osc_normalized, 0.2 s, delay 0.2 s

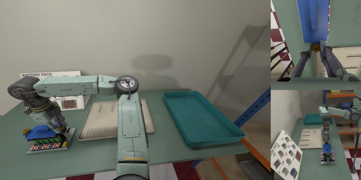R 567 346 123, 0 0 -100, 100 -8 0, 24. Base. Camera 243 -11 560, 81 -10 -58, -12 -99 0

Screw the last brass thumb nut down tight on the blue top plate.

[0.002, 0.003, -0.002, 0.001, -0.002, -0.598, 1.00, 0.000, 0.000, 0.000]
